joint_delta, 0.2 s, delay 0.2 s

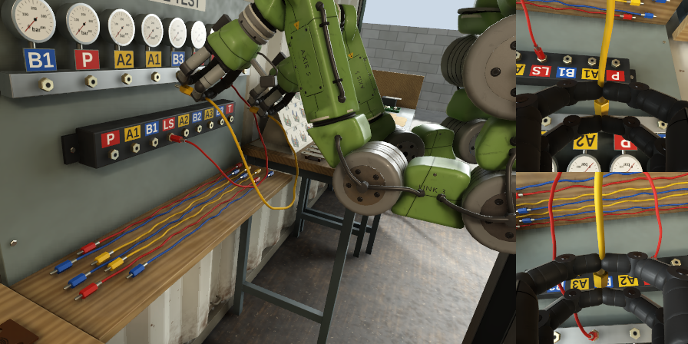R joints -30 -11 76 84 95 153 47, 516 -41 291, 61 -3 -80, 9 100 3, 0, tips 18 -6 130, 18 7 130, -18 5 131, -18 -5 131. L joints -5 -13 87 82 113 148 34, 545 187 352, 68 6 -73, -9 100 0, 0, tips 18 7 130, 18 -6 131, -18 -5 132, -18 6 132. Torso joints 666. Base. Camera 176 708 452, 37 -86 -36, -90 -43 10

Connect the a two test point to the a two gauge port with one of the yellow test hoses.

R513669311473641394579500t500513491i500480486m500479484r500521485 L510685444335552491482500t500487491i500519486m500521484r500479484 B500500500
